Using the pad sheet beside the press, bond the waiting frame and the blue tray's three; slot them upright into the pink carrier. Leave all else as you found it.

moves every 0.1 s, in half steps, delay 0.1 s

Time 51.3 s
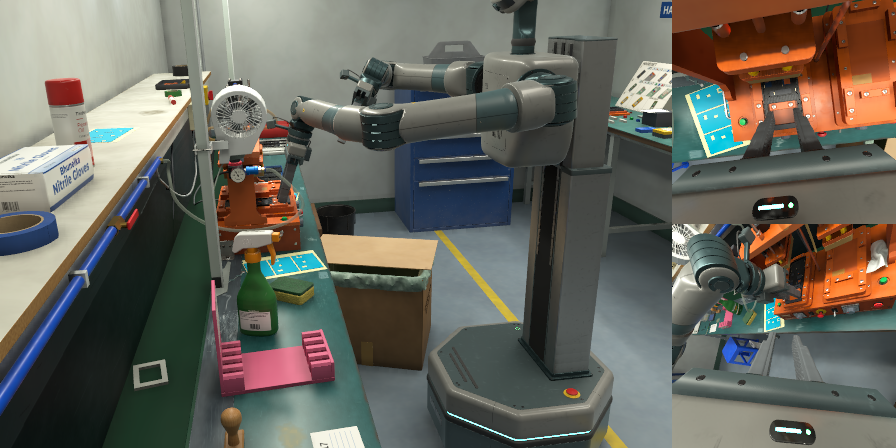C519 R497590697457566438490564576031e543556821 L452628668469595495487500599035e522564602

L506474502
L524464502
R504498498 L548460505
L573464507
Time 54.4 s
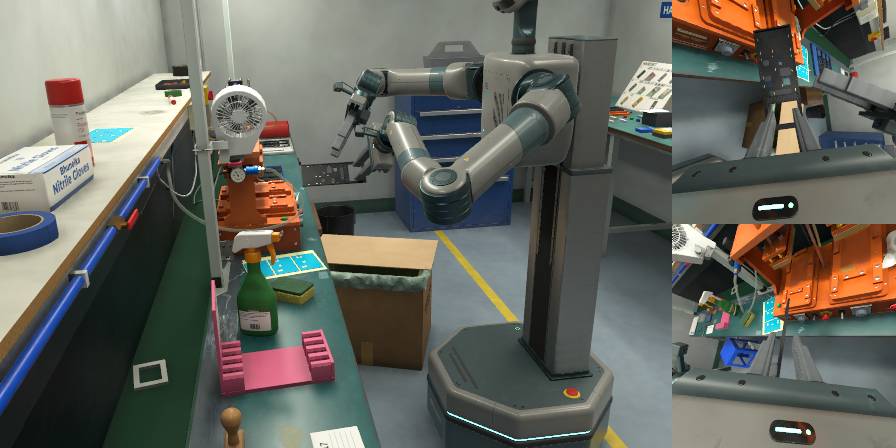C519 R491598689457566438490564576031e535562814 L507612680460561568492424564032e552593555

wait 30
R493508490498500498500
R487520481
R480532471
R478534467498498498500
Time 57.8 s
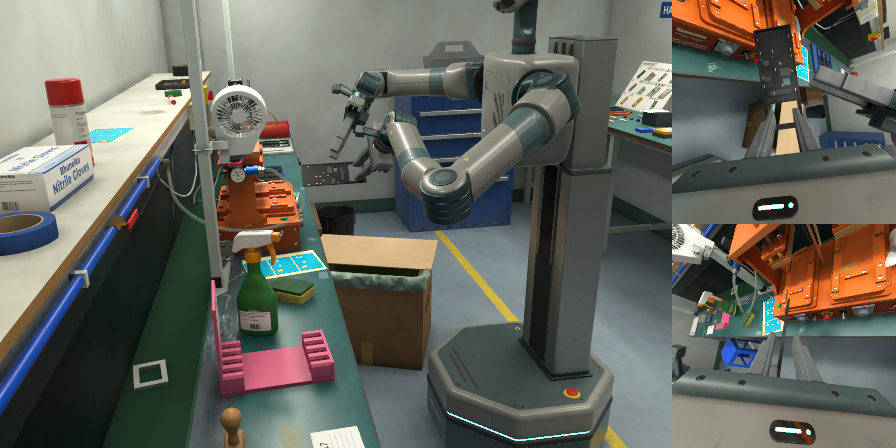C519 R490600688458566438490565575031e535563813 L507612680460561568492424564032e552593555

R480534467 L502498498
R482528471
R484524475
R488522477
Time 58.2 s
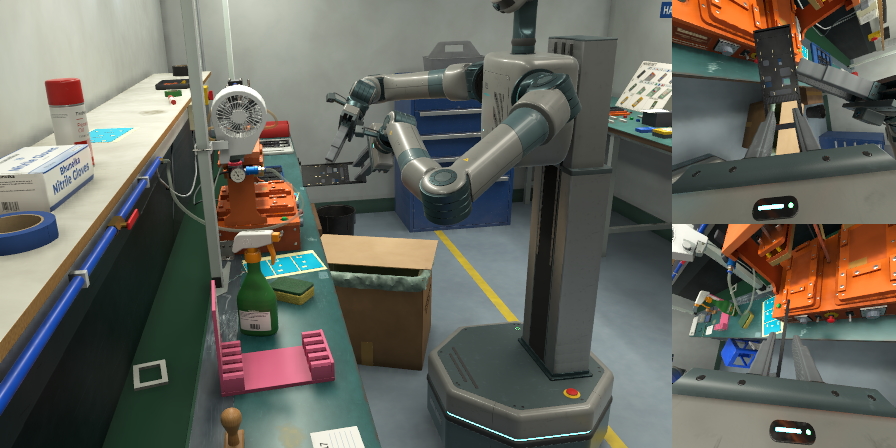C519 R486606683459566437490566575031e531567809 L507612680460561568492424564032e552593555

R493516482
Re491500489
hold
hold
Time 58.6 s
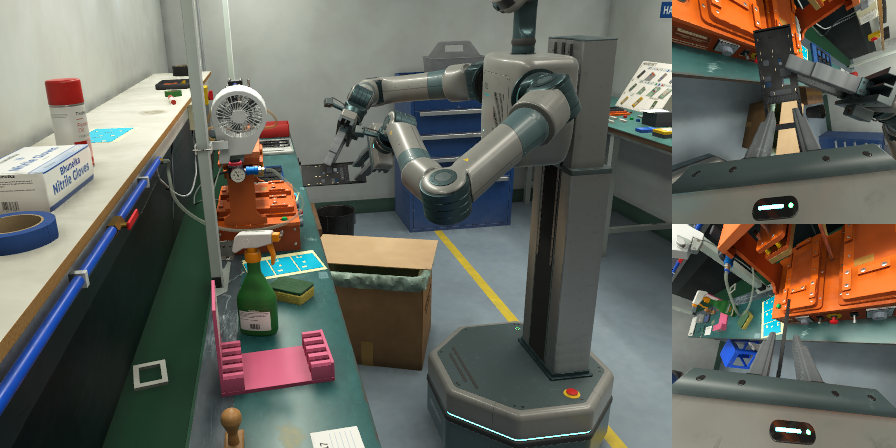C519 R485608680459566437490566575031e529569806 L507612680460561568492424564032e552593555

hold
R502498500500500500469
hold
hold
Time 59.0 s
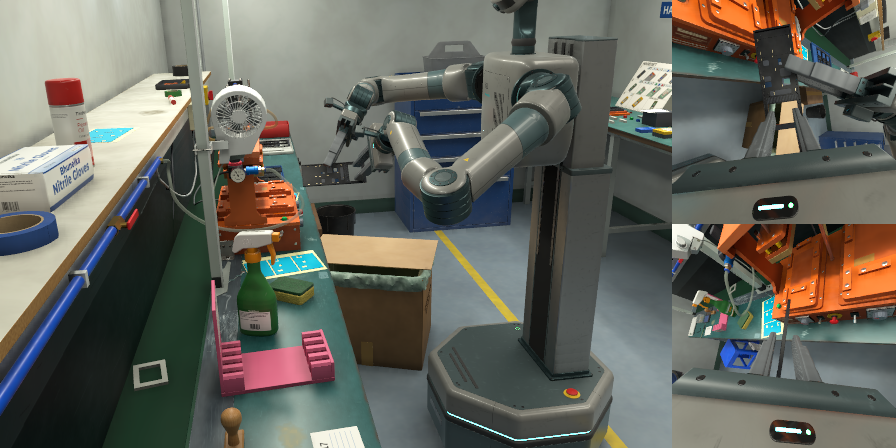C519 R485608680459566437490566575013e529568806 L507612680460561568492424564032e552593555

hold
R502496500
hold
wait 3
L502498500502500500490
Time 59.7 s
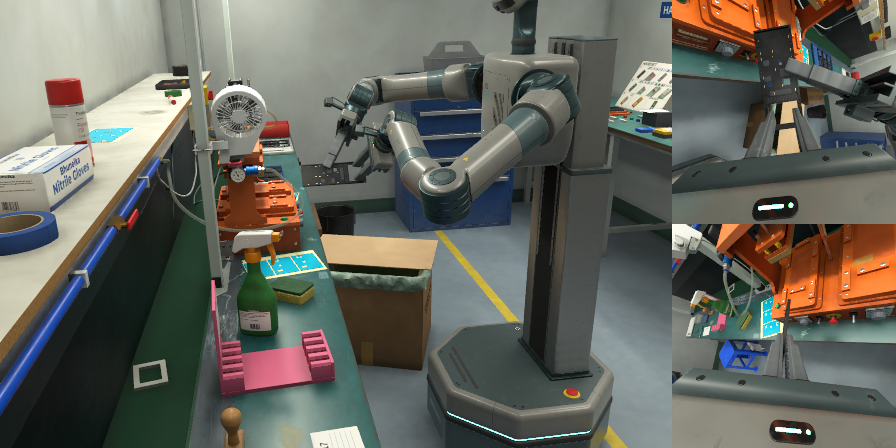C519 R485608680459567438491565576005e529568806 L507612680460562568492424565032e552593555

L502498500502500500490
hold
hold
hold
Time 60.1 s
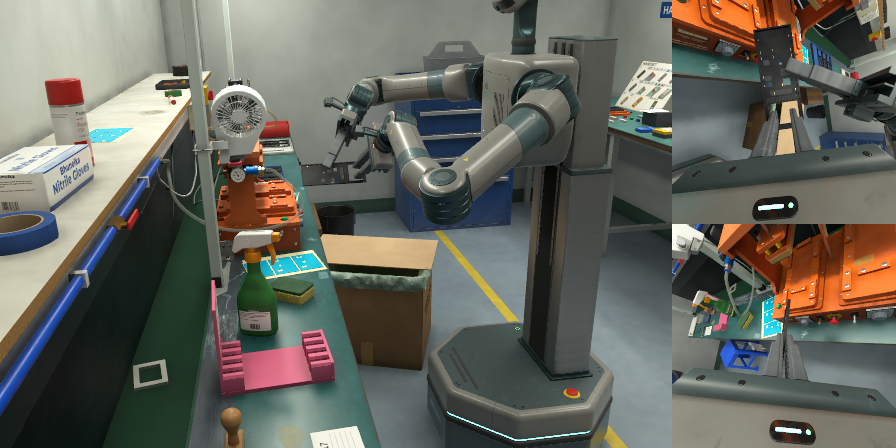C519 R485608680459566437490566575005e529568806 L507612680460561568492424564022e552593555

hold
L504494494500500500497
L505482482
L506472464498500498500
L502466444494500496500
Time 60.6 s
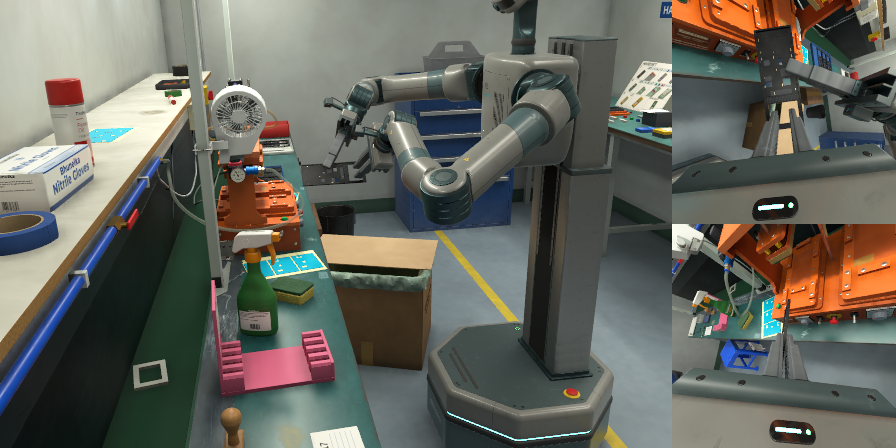C519 R485608680459566437490566575005e529568806 L507611679460561568492424564019e552593554

L495474426487498491503
L482492413477498486500
L469510404466498478500
L463520400460498475500
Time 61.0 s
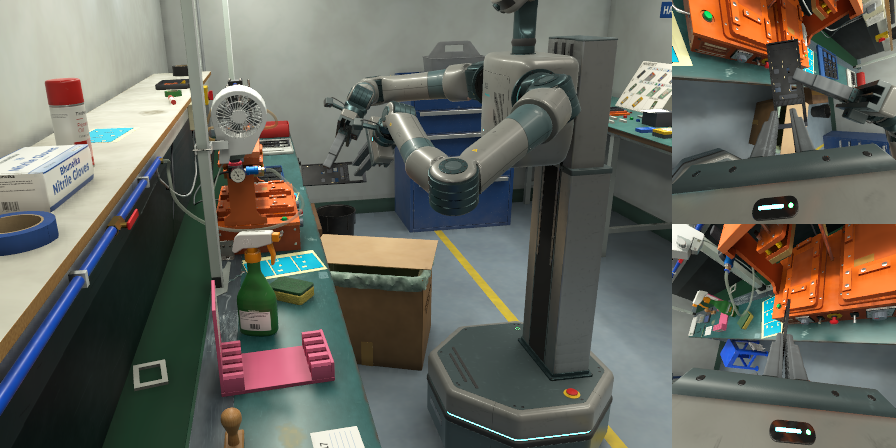C519 R485608680459566437490566575005e529568806 L506607669462567564489428568022e555585547

L461524398458498473503e483428493
L463524396458498473500
R505500492504500500500 L465522396458498475500
R512500475514500501500 L465522396458498475500
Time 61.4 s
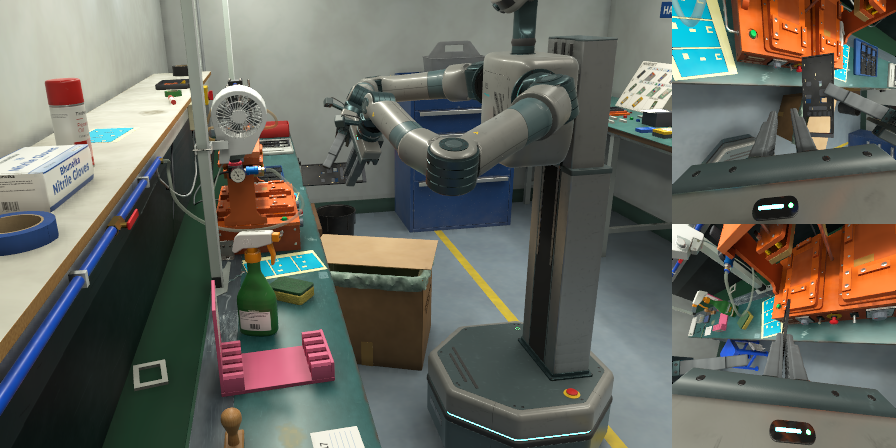C519 R485608680459566437490566575005e529568806 L500611653472584547479447582025e553573546

R521502452526500504500 L463524396458498475503
R528504434538500505500 L461526394456496473500
R533504420547500507500 L457534397458496475500
R534504415551500509500 L451544405458496475500
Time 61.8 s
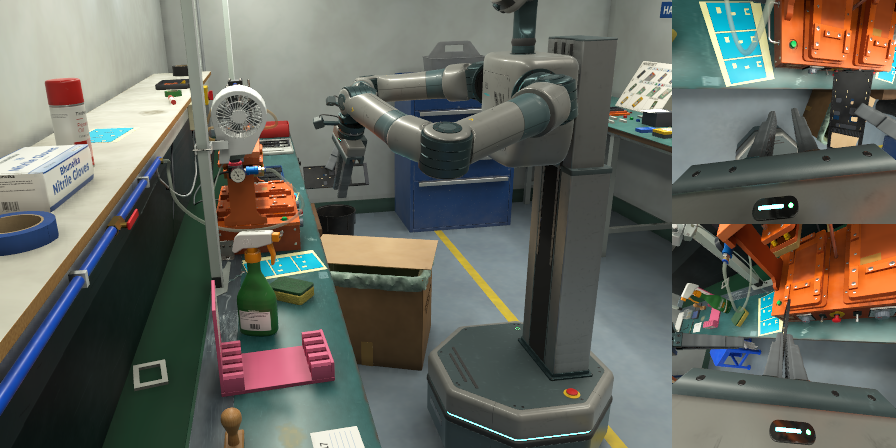C519 R487609675458572444489557582005e522566796 L494615636485595526472470591028e549566548

R536500413551500511500e423432307 L446560417462498478500
R538500413553502510500 L442574440469498482500e458508555
R538502413553500508500 L441588464477498488503e460522557
R542506409551500509500 L443594486
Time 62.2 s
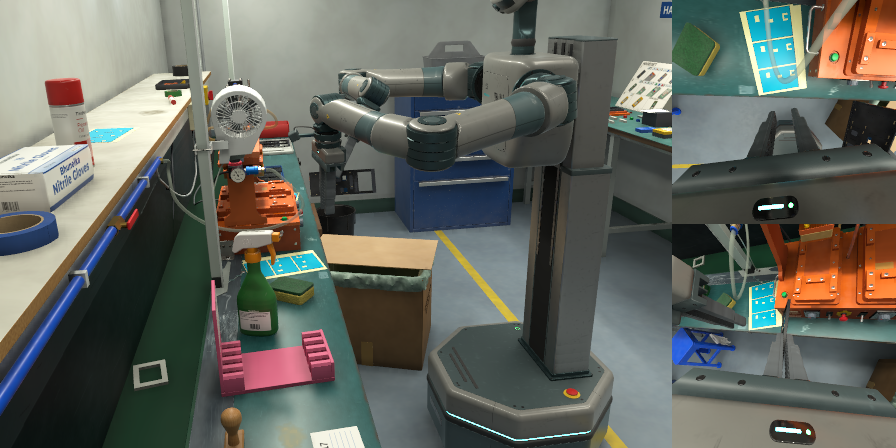C519 R492610661455583466487532594005e509556767 L485624623497600506469493595028e543565555

R544514403549496507500 L446600504
R549526394545492507500 L447600514
R553540388536488506500 L451592519
R557560388526482502500 L459578517
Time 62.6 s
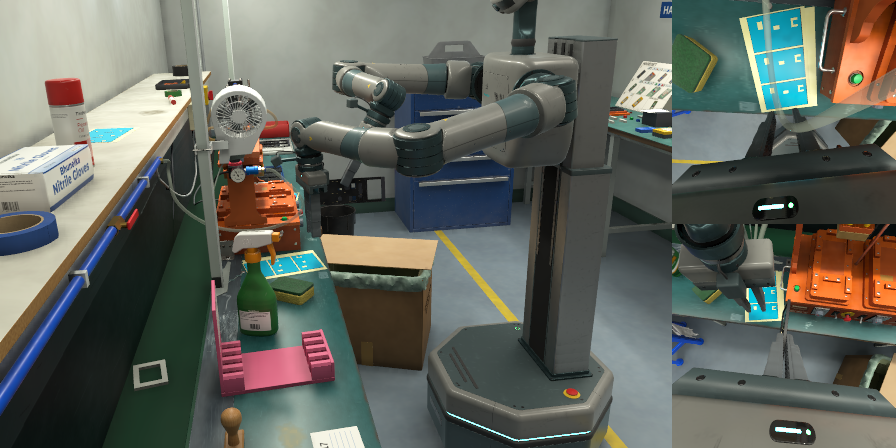C519 R498612645452587489485504599005e505548733 L476639621501600501468500595031e538570564

R555574390516478499500e526538374 L471556514
R547584397508476495500e525548400 L483532509
R526580410502478494500
R497572430499484492500
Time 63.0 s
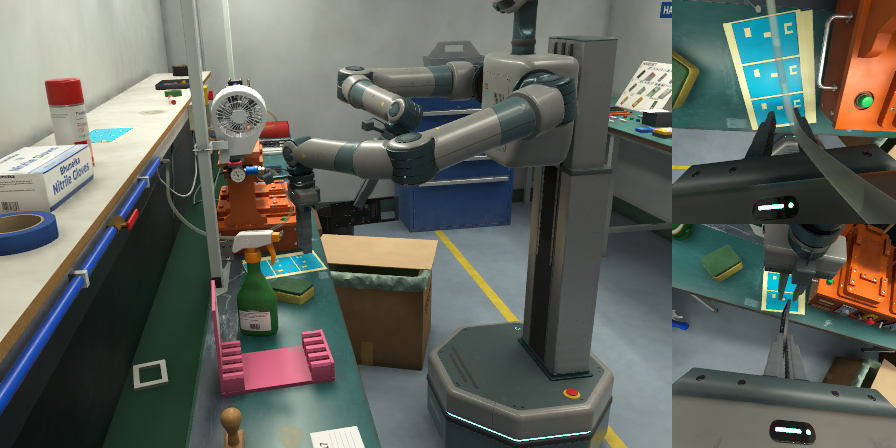C519 R506623627453588496475491596005e509552709 L470650623500600500468500595031e536576569

R471558452499490492500
R458544469
R459530483498498496500
R473516492498500498500
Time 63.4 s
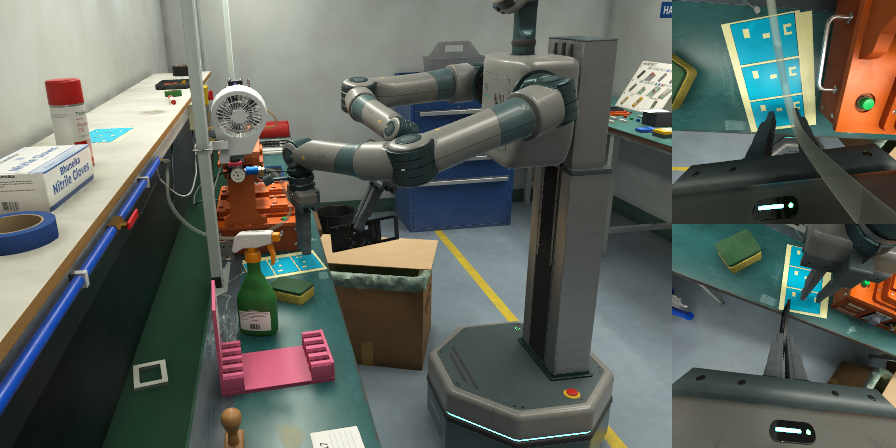C519 R504634617457590493468492594005e512559703 L470650624500600500468499595031e536576570

hold
hold
hold
hold
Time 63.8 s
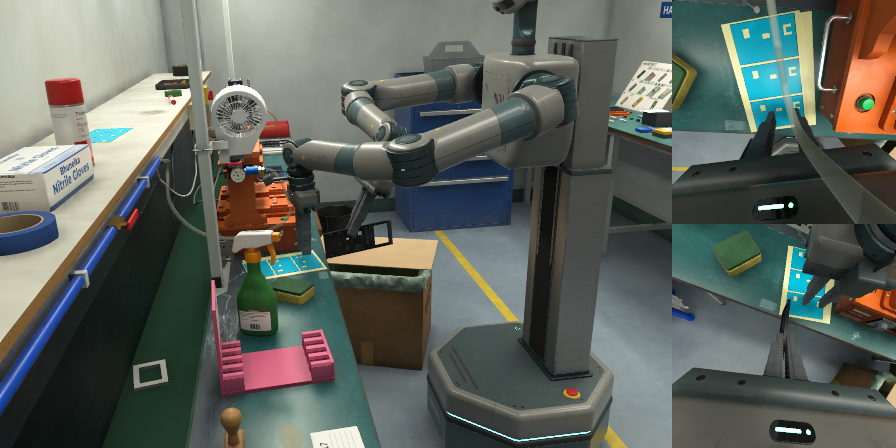C519 R501636616458590492468493594005e512561703 L470650624500600501468499595031e536576569

hold
hold
R500498506
R500496506
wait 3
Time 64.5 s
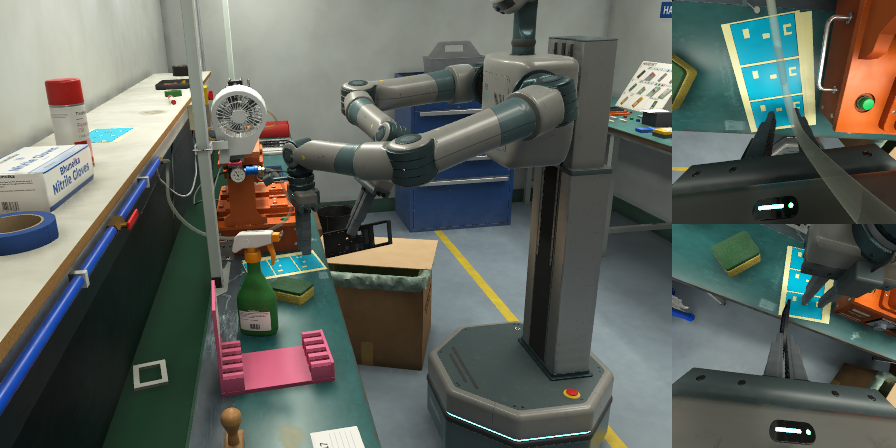C519 R500636616458590492468493594005e511561704 L470650624500600501468499595031e536576569

R496508498 L498512500
R489516493502498500500 L494526498
R485524491 L492534497498500498500
R485526489 L492534497
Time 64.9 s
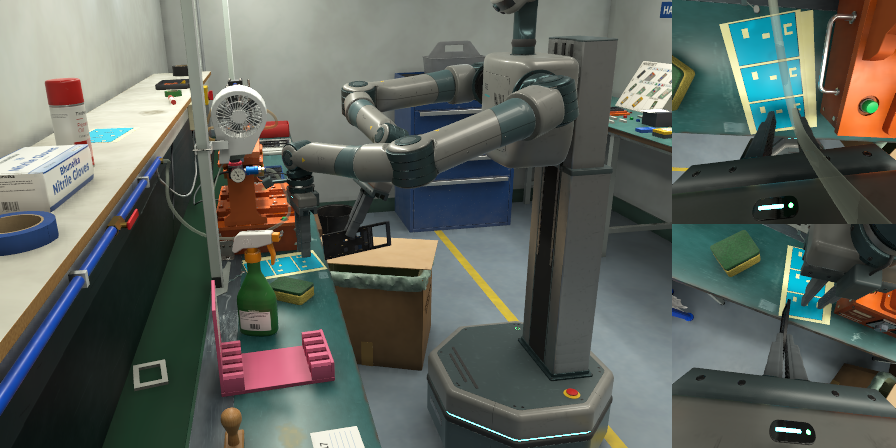C519 R499638616458590493468492594005e512562703 L469653623500600501468499595031e536577570

R489524493 L494528498e495510516
R496520496 L498522500
R500514500 L500514500
R500512500
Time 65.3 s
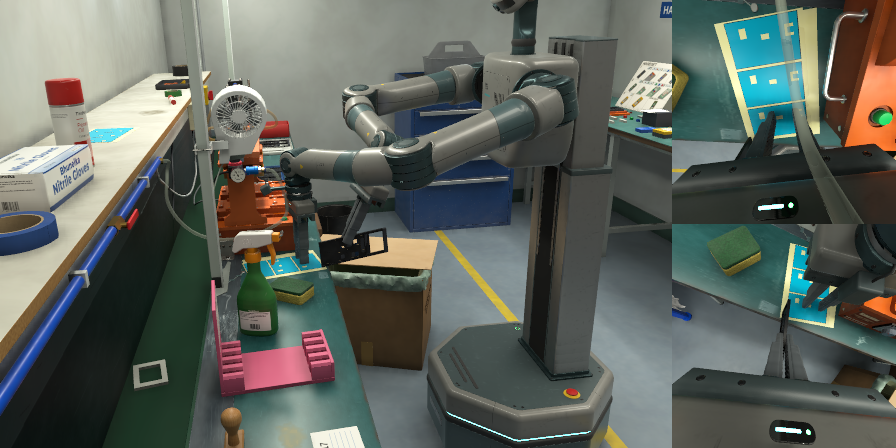C519 R498641614458590493467492594005e512564702 L468657623500600500468500595031e535579572

R500510500 L502512500
hold
hold
hold
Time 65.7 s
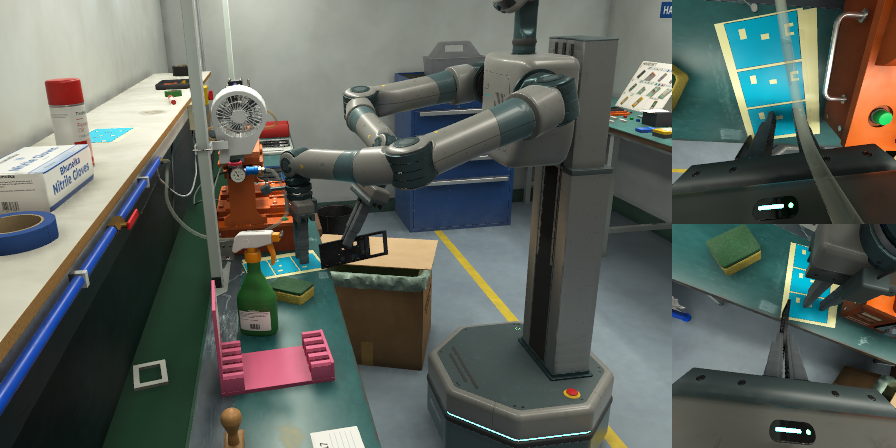C519 R498643614457590493467492594005e513566701 L468657623500600500468500595031e535579572

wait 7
R498502504502498496500
R497502508504498494500
R495502512
R495502516
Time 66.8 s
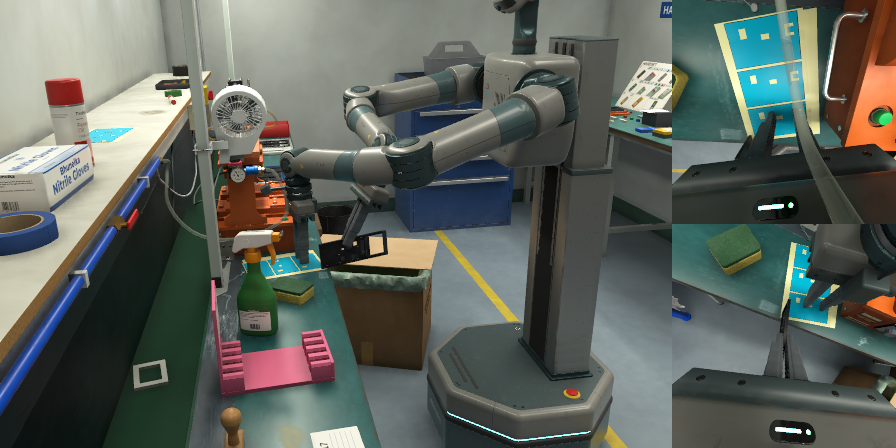C519 R497643614458590493467492594005e512565702 L468657623500600500468500595031e535579572

R493502518
R493502520e495494512
R495498518
R497496516
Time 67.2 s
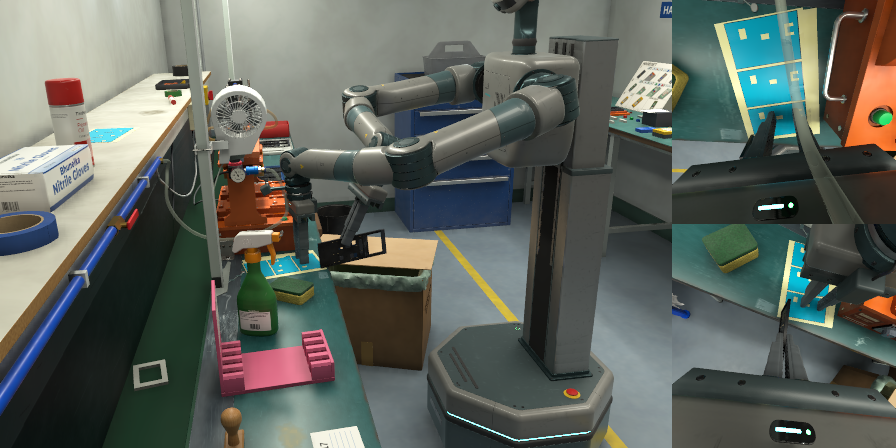C519 R497643616459591493466492594005e512565704 L468657623500600500468500595031e535579572

R497492514
R497488508
R495490492
R496496474
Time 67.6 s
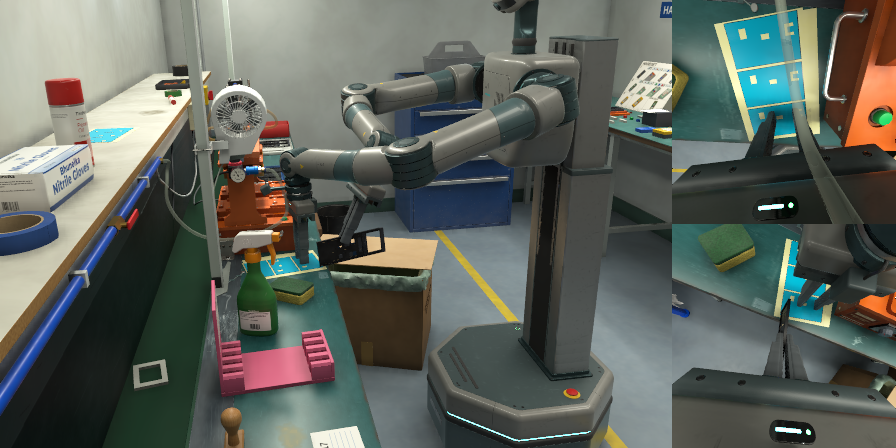C519 R496642618460591494466492594005e511564705 L468657623500600500468500595031e535579572

R492504470
R489510479
R487510491
R490506503
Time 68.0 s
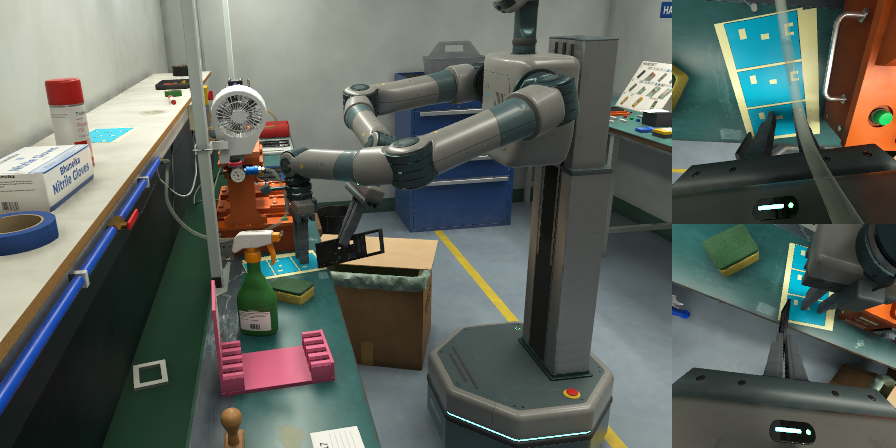C519 R495642614460591494466491594005e513564701 L468657623500600500468500595031e535579572

R493502513
R493502520
R495498520
R495496518
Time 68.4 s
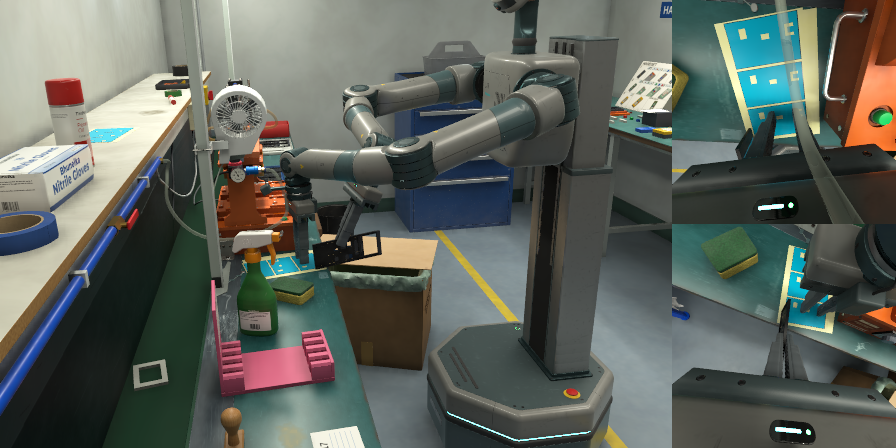C519 R493643615459591493466492594005e512565703 L468657623500600500468500595031e535579572

R495492514
R497488512
R497490510
hold
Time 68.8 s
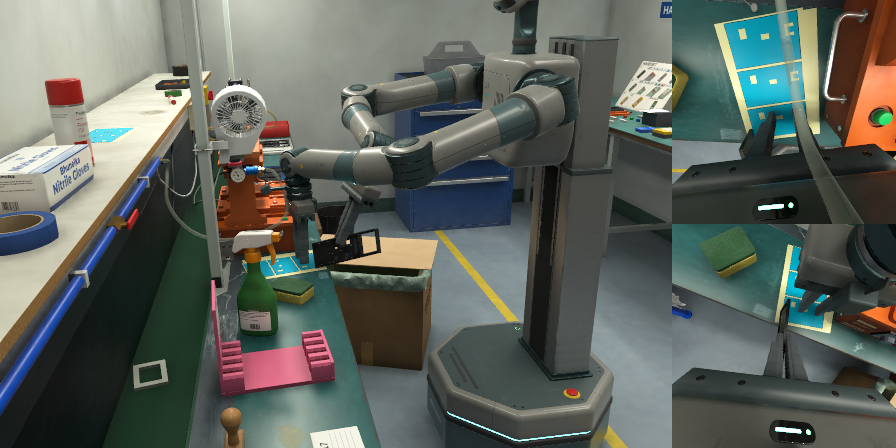C519 R493642616460591492465493593005e511565705 L468657623500600500468500595031e535579572

hold
hold
hold
hold
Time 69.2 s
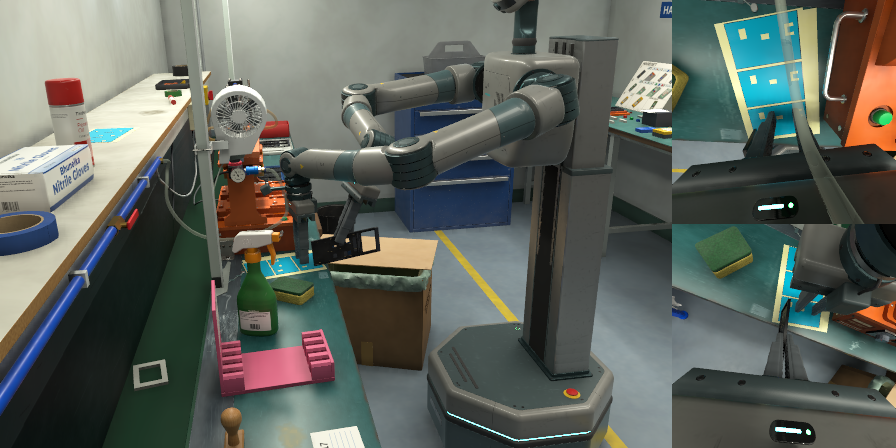C519 R493641617460591494466491594005e511564705 L468657623500600500468500595031e535579572

hold
hold
hold
hold
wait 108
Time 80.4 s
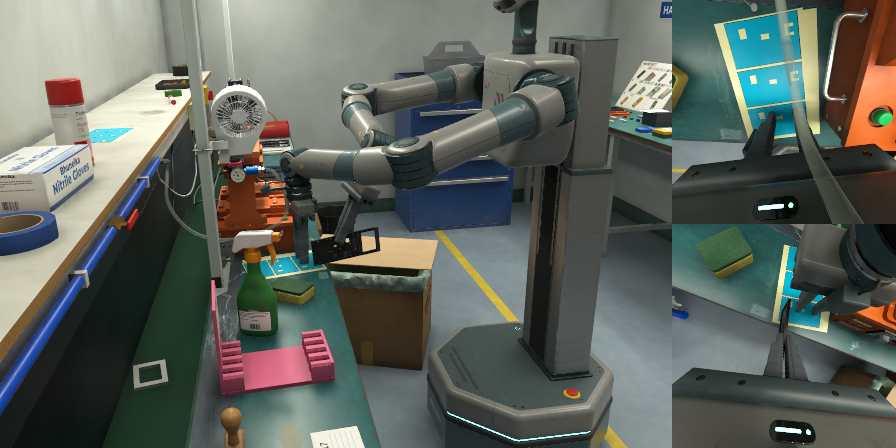C519 R493641617460591494466491594005e511564705 L468657623500600500468500595031e535579572

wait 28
R508492495
R515488491498500502500
R523488486
R527496488
R523504490
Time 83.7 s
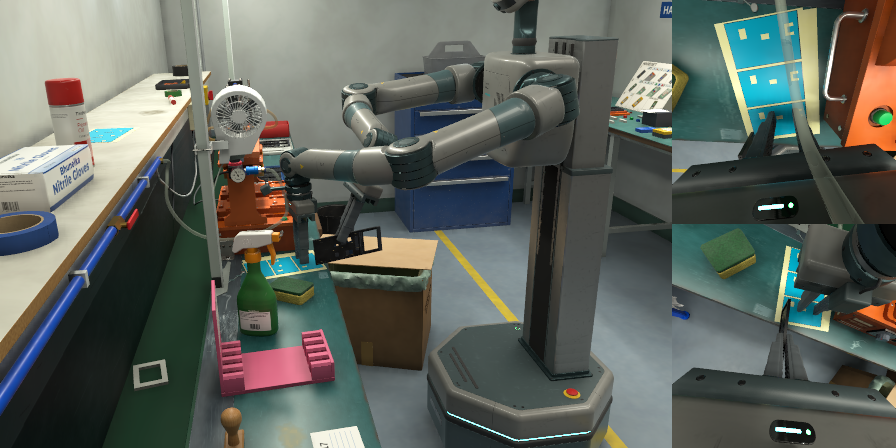C519 R494640616459591493466492594005e512564703 L468657623500600500468500595031e535579572

R516512495
R508514499
R504514502e502504496
hold
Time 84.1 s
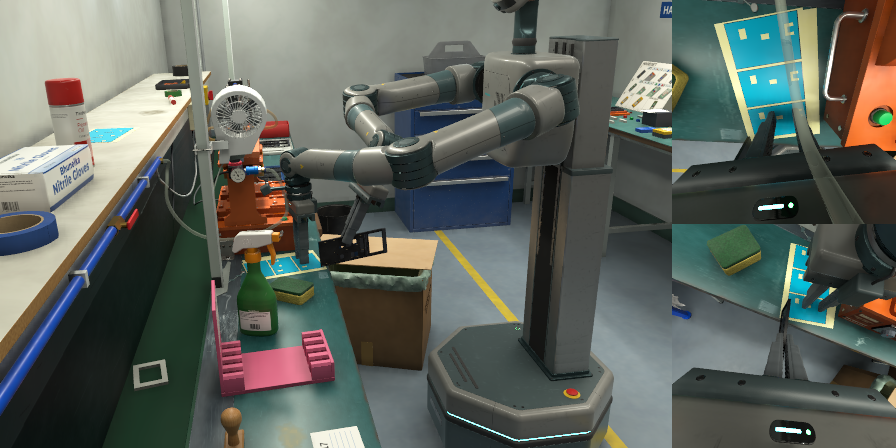C519 R497641615459591493466492594005e512565702 L468657623500600500468500595031e535579572

hold
hold
R500500502
hold
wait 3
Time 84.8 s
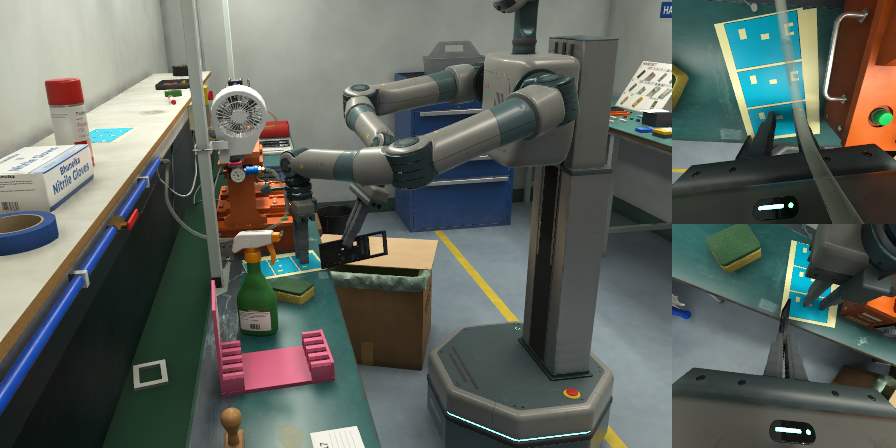C519 R498643615459591493466492594005e512565702 L468657623500600500468500595031e535579572

R498500500
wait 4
R500504502
R500508502
hold
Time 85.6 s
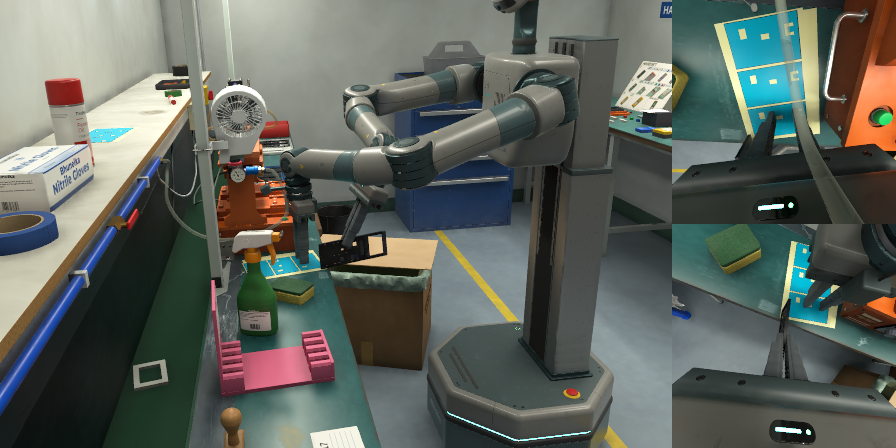C519 R497643614458591493467492594005e512565701 L468657623500600500468500595031e535579572

hold
R500506502
hold
hold
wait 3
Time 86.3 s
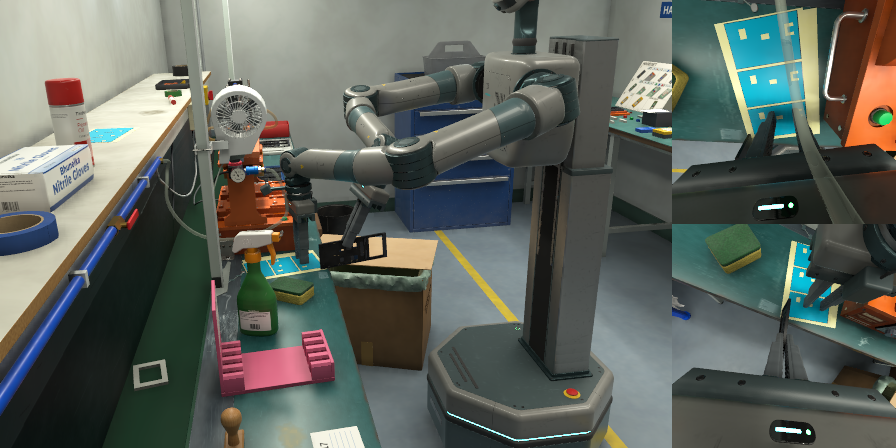C519 R497643614458590493467492594005e513565701 L468657623500600500468500595031e535579572

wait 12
R498500502502500496500
R496496504503500492500
R495494508
R493496515
R493498518
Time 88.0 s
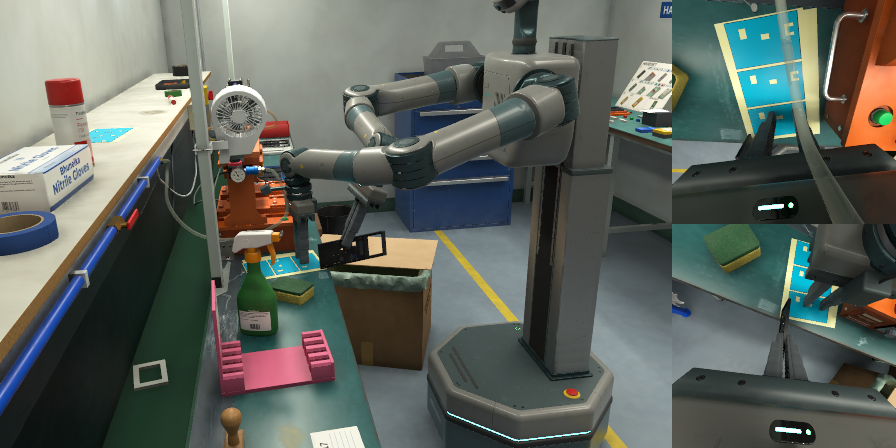C519 R497643615461592494466492594005e512565702 L468657623500600500468500595031e535579572

R493498518
R495496516
R495494514
R497490512
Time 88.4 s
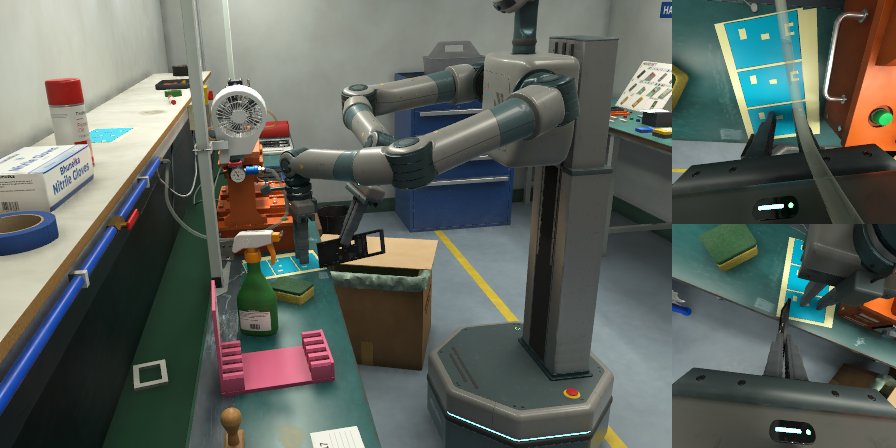C519 R496643617462592493465493593005e511565704 L468657623500600500468500595031e535579572

R498488506
R499490488
R496496474
R492504470
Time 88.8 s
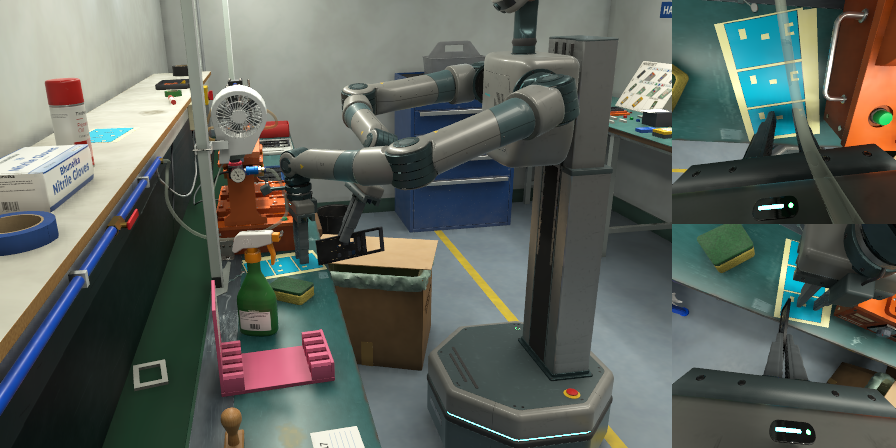C519 R496641617461592495466491594005e511564704 L468657623500600500468500595031e535579572

R488510477500500500500
R487510491
R490506501
R493502513
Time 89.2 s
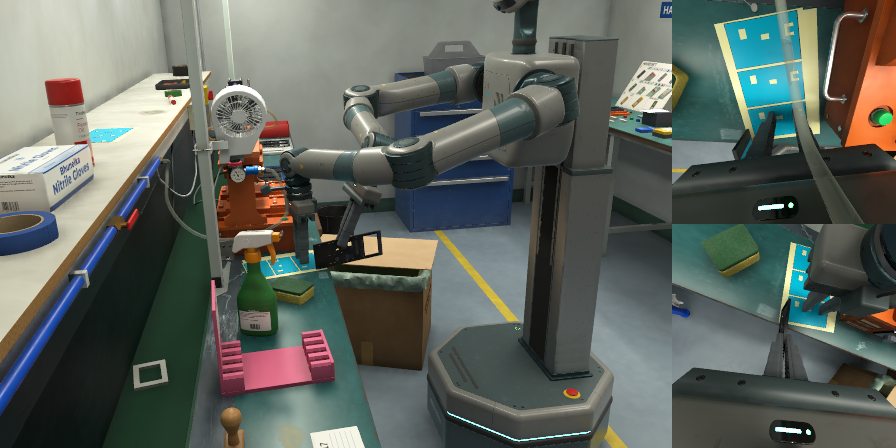C519 R494643614461592495466491594005e513565701 L468657623500600500468500595031e535579572

R493500518
R495496520
R495494516
R495490514
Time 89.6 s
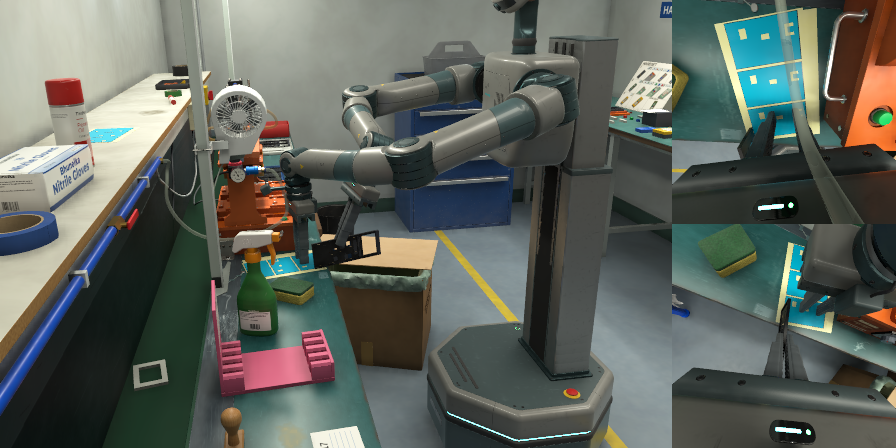C519 R493643616461592494465492594005e512565703 L468657623500600500468500595031e535579572

R497488512
R497490510
hold
hold
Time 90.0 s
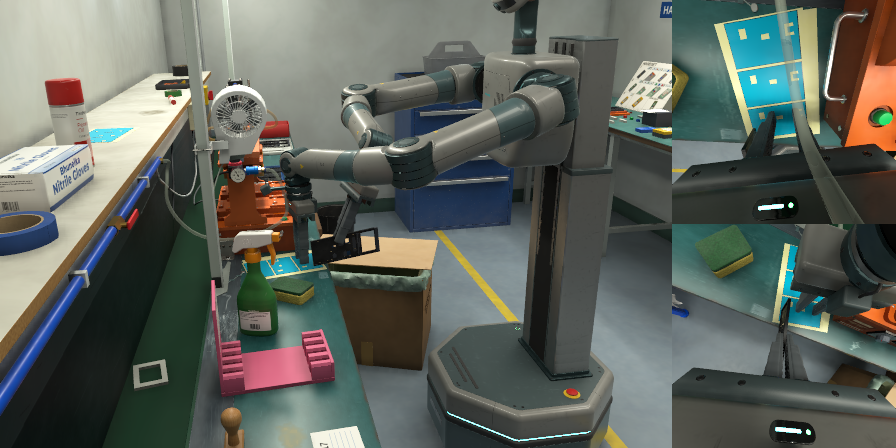C519 R492641617461592494466491594005e511564704 L468657623500600500468500595031e535579572

hold
hold
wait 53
R512498497e502496496
R522496495e503496490
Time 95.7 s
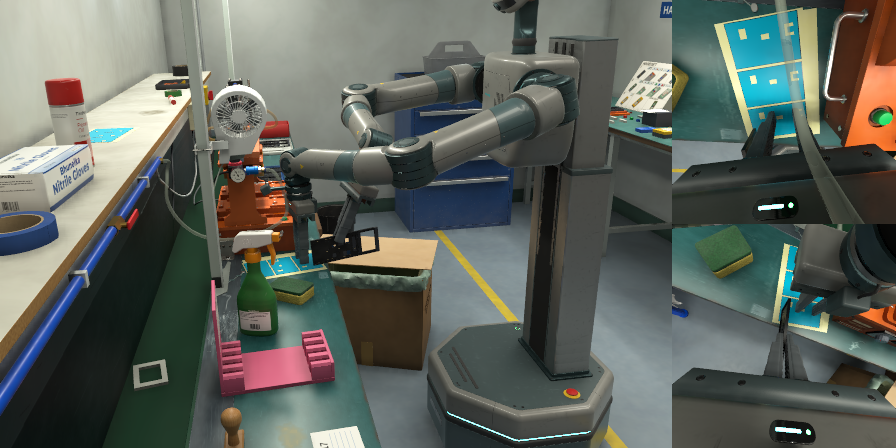C519 R492641617461592495466491594005e511564704 L468657623500600500468500595031e535579572

R527498490e505496486
R527500488
R519506491
R514508493
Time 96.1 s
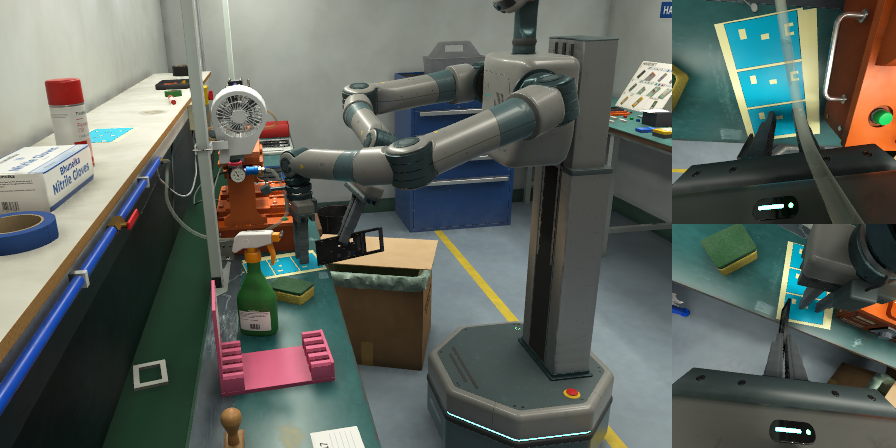C519 R496641616461592495466491594005e512563702 L468657623500600500468500595031e535579572

R508510497
R502508500
R500506504
R498502506
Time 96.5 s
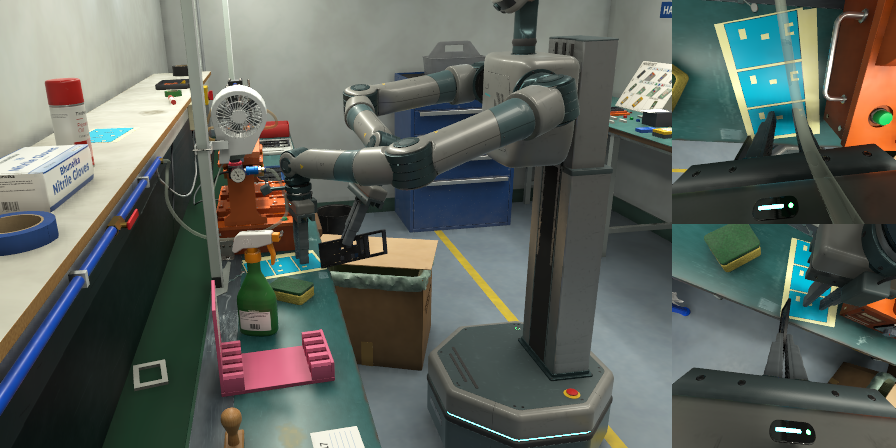C519 R497642615461592495466491594005e513564701 L468657623500600500468500595031e535579572

R497500510
R497500514
R495500516
R495500518
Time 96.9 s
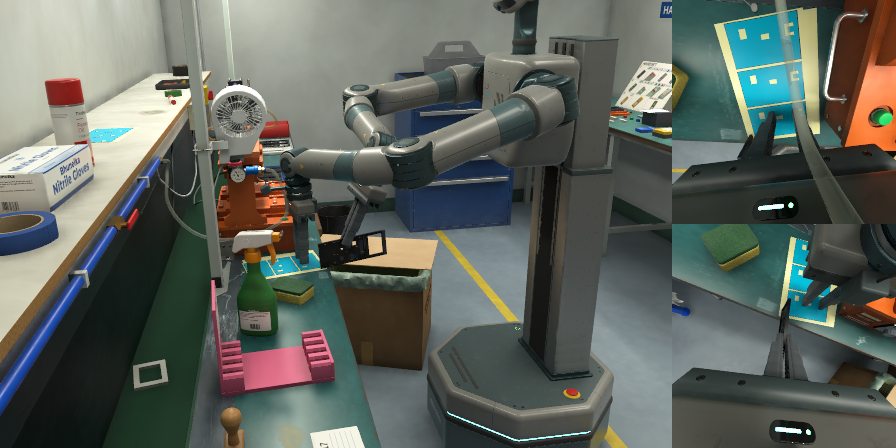C519 R497643616461592494466491594005e512565702 L468657623500600500468500595031e535579572

hold
hold
hold
hold
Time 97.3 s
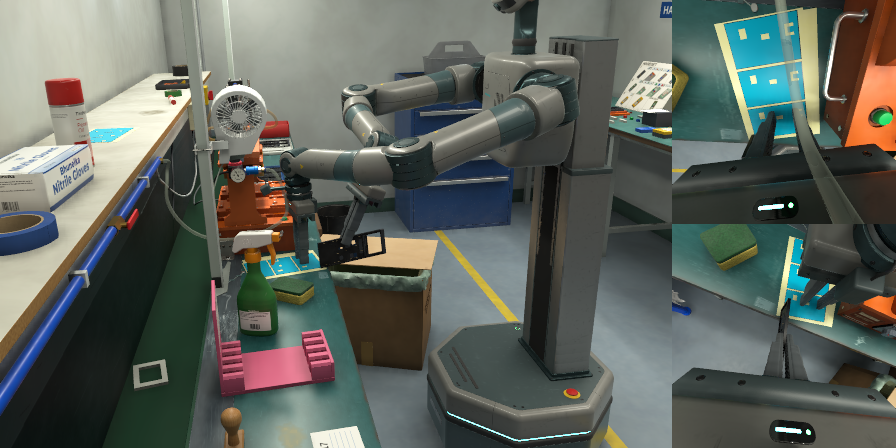C519 R497643617461592493465492593005e511565705 L468657623500600500468500595031e535579572

R498498506504502500500
hold
hold
hold
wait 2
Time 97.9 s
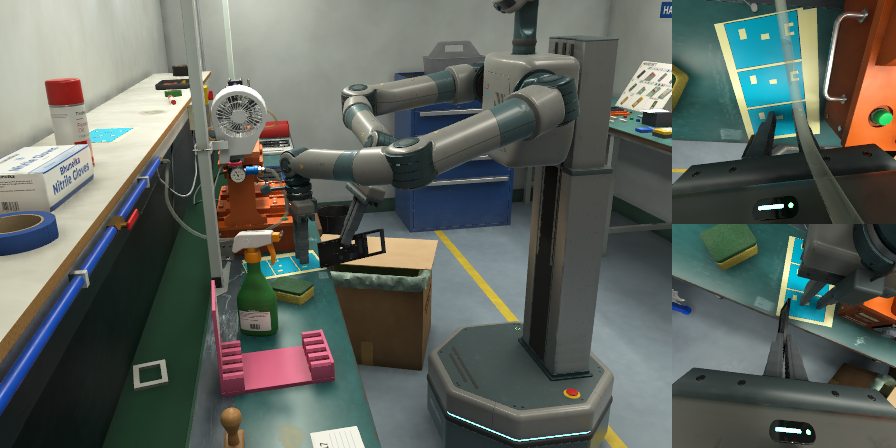C519 R497643617462592493465492593005e511565705 L468657623500600500468500595031e535579572

hold
hold
R498500506
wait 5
R498500506506502502500
R498500504512502503500
R500500502516502505500
R500498502517502507500
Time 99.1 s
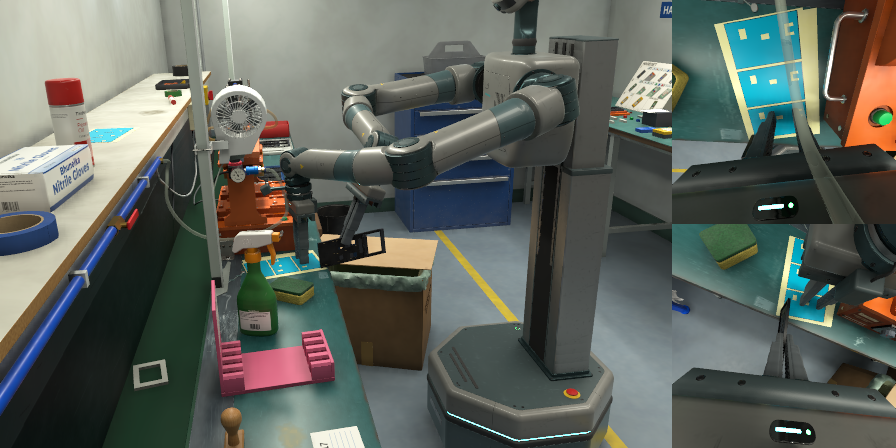C519 R497643617461592494465491593005e512564704 L468657623500600500468500595031e535579572

R498498504514502505500
hold
R497496508
hold
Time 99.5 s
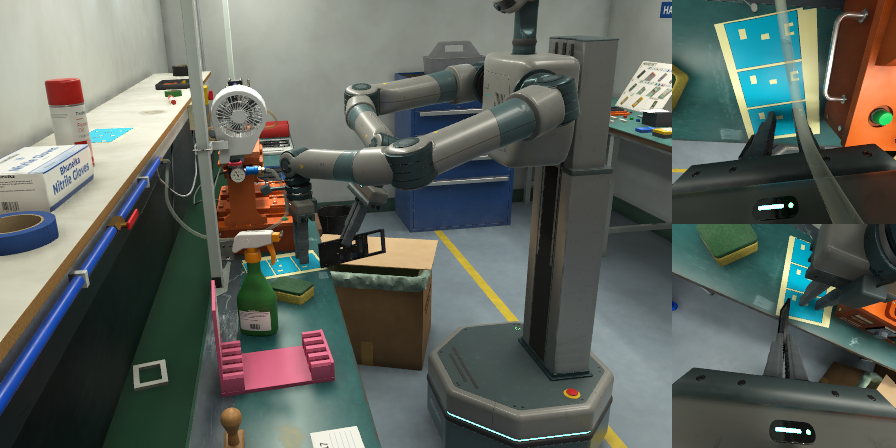C519 R497643616459591500464484592005e513563699 L468657623500600500468500595031e535579572

R497494510
R498494506
R500492502
hold
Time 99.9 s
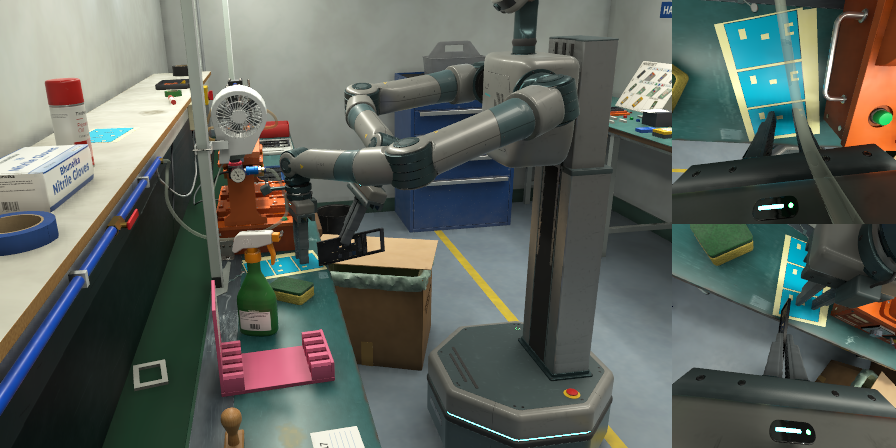C519 R496642618459591503466482592005e513563699 L468657623500600500468500595031e535579572

R500496502498500500500
hold
hold
hold
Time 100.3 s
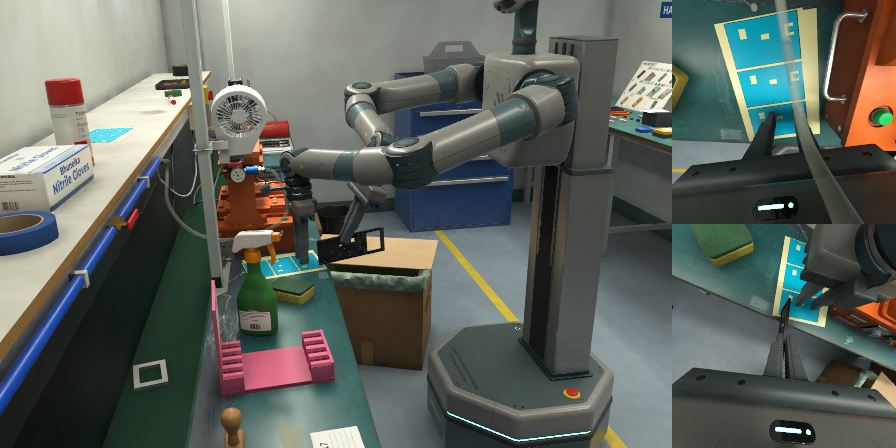C519 R496641618459591502466482592005e513563699 L468657623500600500468500595031e535579572

hold
hold
hold
hold
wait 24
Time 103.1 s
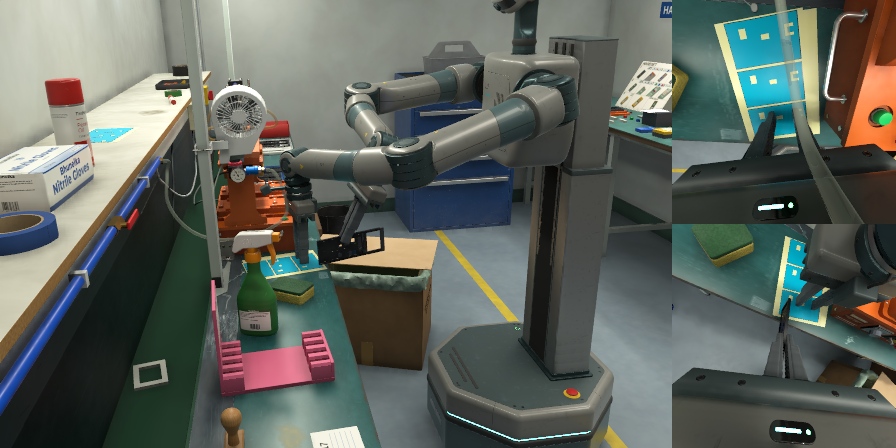C519 R496641618459591502466482592005e513563699 L468657623500600500468500595031e535579572

hold
hold
hold
hold
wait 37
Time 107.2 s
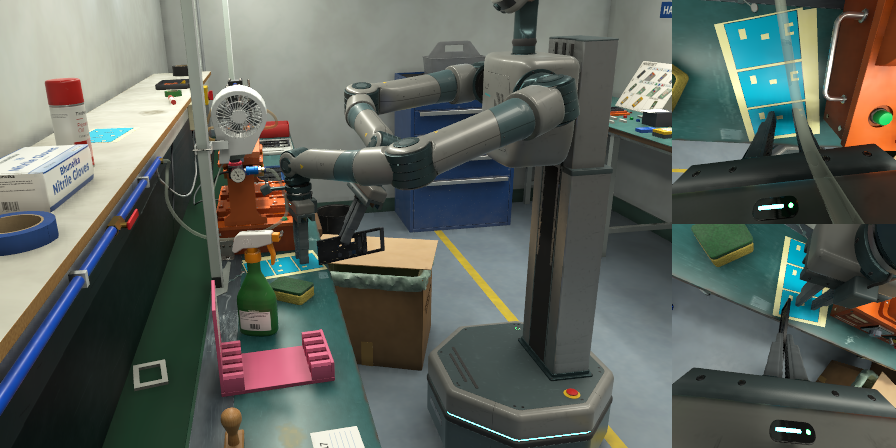C519 R496641618459591502466482592005e513563699 L468657623500600500468500595031e535579572

hold
hold
hold
hold
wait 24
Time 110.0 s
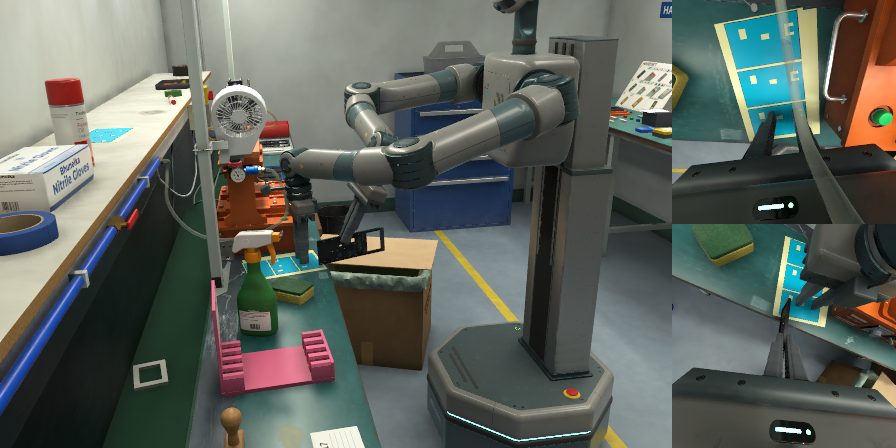C519 R496641618459591502466482592005e513563699 L468657623500600500468500595031e535579572

hold
R506496498500500498500
R511494491498500494500
R517494487
